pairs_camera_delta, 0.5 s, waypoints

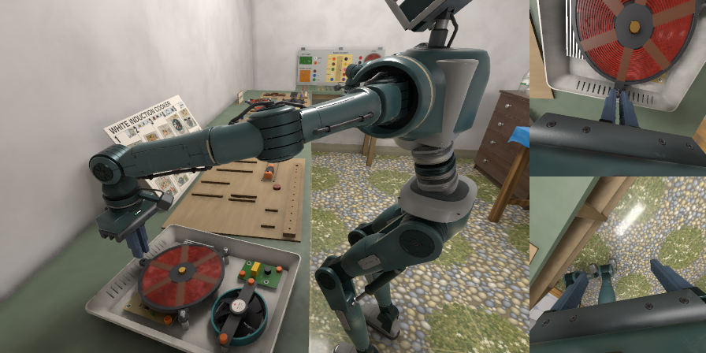R 382 -260 1232, 1 88 47, 68 -35 64, 110. L -273 161 588, 1 88 47, -34 45 -83, 8. Base. Camera 1275, -1 -88 -47

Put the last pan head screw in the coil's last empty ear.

R: position x=+0 y=+0 z=+0 | L: position x=+0 y=+8 z=+5 grip=-7
